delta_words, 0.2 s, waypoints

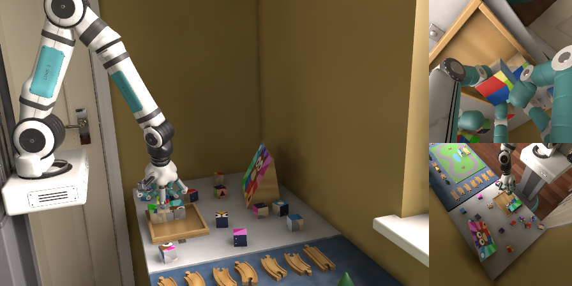R -199 511 1207, -9 94 32, -12 -33 93, 36, tips 0 -31 147, 26 -8 108, 14 19 147, -13 19 146, -25 -8 108. Base. Camera 631, -2 27 96, 100 6 0

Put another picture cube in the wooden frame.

R left 21 down 9 away 18 tipaway 2 ccw 6 tipright 2 close 15t500513494i500500500m497490496r503491496l500500500 B500500500
